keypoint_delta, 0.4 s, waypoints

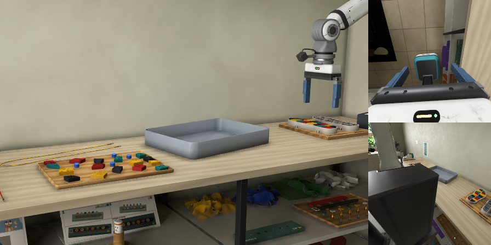R 439 211 1485, 0 100 0, -52 0 85, 110. Base. Camera 492, 0 19 98, 100 -1 0

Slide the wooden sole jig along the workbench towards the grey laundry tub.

R534523637475500489523500512 B501500500
